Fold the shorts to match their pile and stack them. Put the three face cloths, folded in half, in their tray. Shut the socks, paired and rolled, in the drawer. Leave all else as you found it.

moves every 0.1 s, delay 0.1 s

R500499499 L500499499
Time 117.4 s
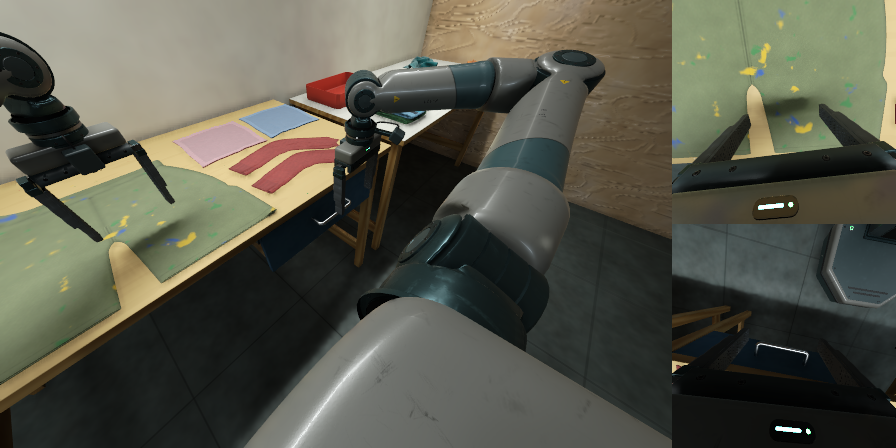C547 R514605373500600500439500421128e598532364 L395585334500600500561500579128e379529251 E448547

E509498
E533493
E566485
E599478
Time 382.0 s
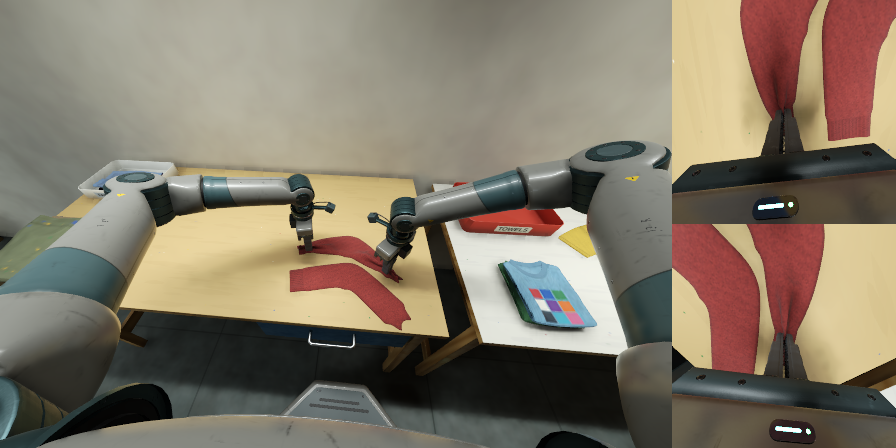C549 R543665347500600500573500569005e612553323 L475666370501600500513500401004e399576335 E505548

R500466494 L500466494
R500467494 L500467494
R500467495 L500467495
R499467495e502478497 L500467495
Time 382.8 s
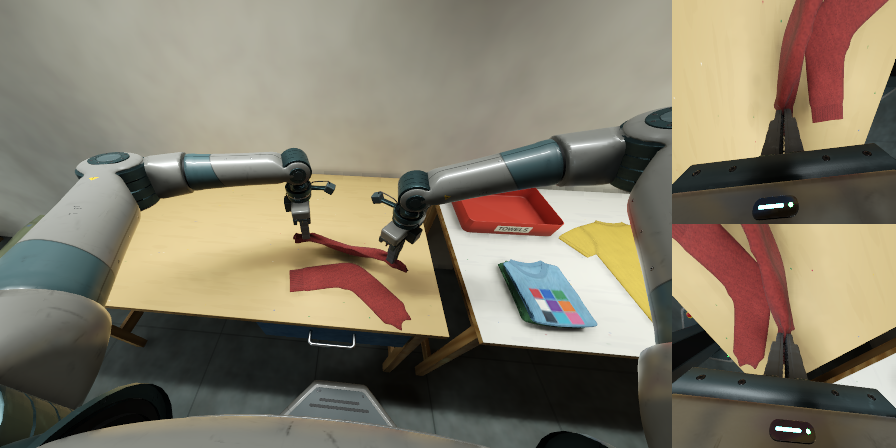C548 R543644344500600500573500569005e616539320 L475644367500600500513500401004e396565336 E505548

R499468495 L500467495
R499469494 L500469495
R500477496 L499478496
L500488497
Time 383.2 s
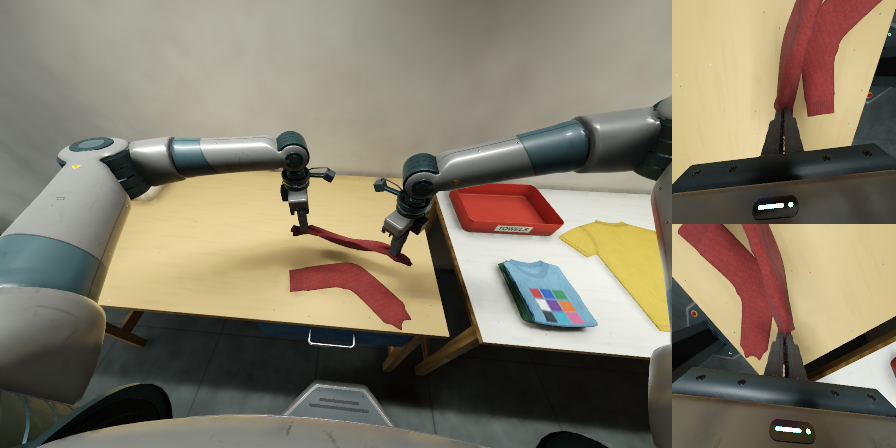C548 R543633343500600500573500569005e618533318 L475633366500600500513500401004e395559337 E505548

hold
R500499499
hold
hold
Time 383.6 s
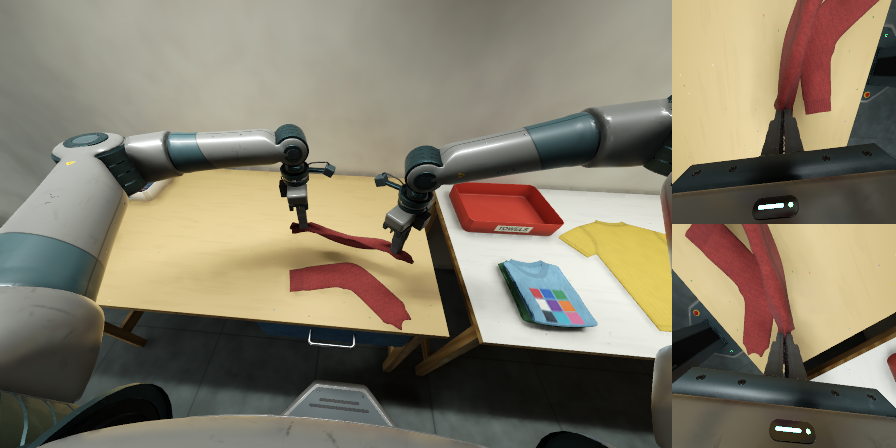C548 R543631343500600500573500569005e618532318 L475631366500600500513500401004e395558337 E505548

hold
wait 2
R499508497e497504503 L498508497
R498516496e495509505 L497516495
R497523494e493514507 L496523494
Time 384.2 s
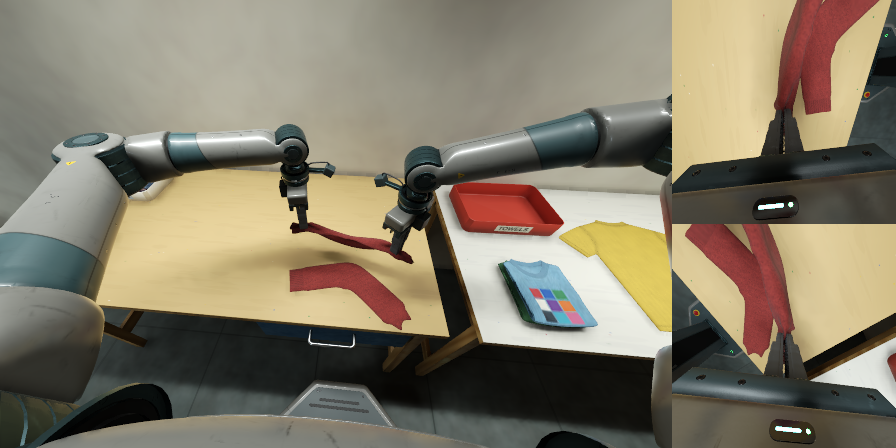C548 R543633342500600500573500569005e617533319 L475633365500600500513500401004e395560337 E505548

R496525494e494516507 L497525494
R496526494 L497525494500501500500
R497526493 L497524493
R498521490 L497521490
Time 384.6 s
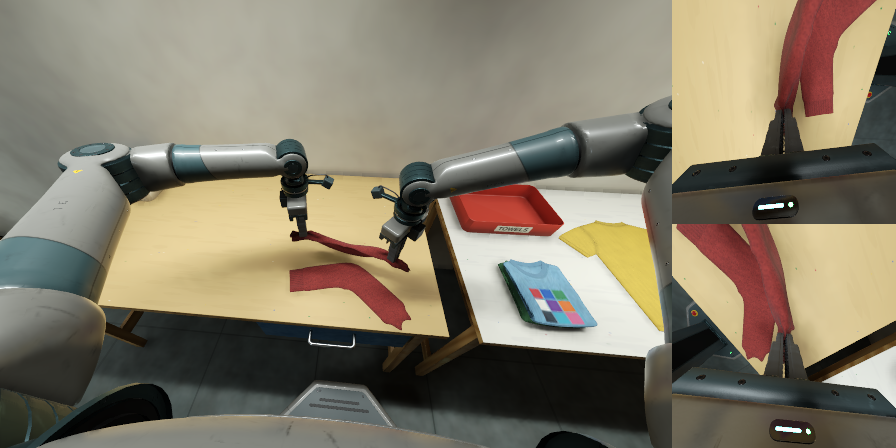C548 R541641341500600500573500569005e615539321 L474641364500600500513500401004e394565336 E505548

R498517486 L498518486501500500500
R499514483 L498514483
R499513481 L499513481
R500513481 L499512481
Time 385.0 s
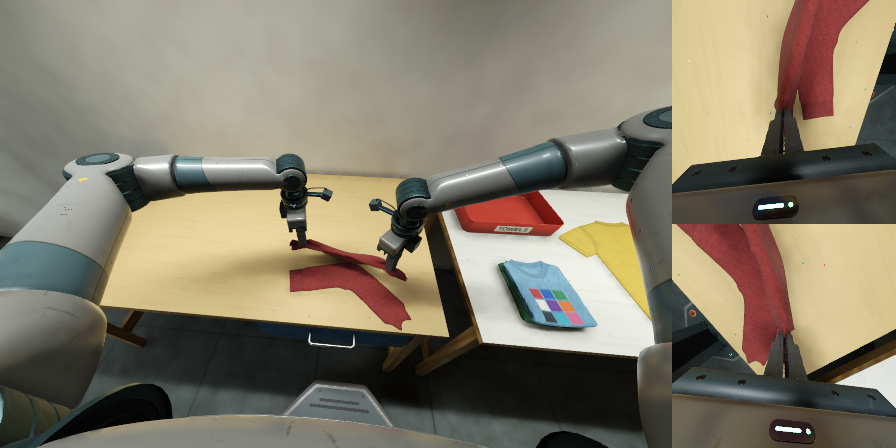C548 R541648336500600500573500569005e615543321 L473648360500600500512500401004e393568334 E505548

R499513481 L500512482
R500513481 L500513482
R500513482e500509501 L500513481
R500513482e500509501 L500513481
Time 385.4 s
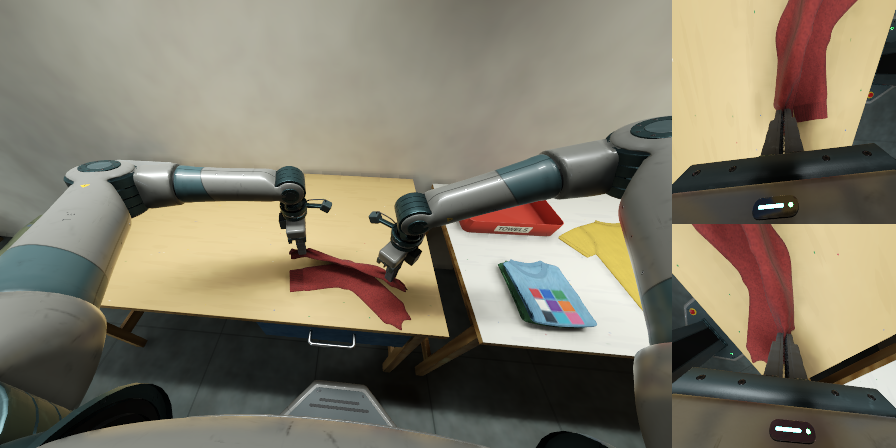C548 R541652330500600500573500569005e616546321 L473652354500600500512500401004e392571333 E505548

R500513481e500510501 L499513481
R499513481e500513501 L499513481
R499513481e500514501 L499514482
R499516480e498515502 L500515481
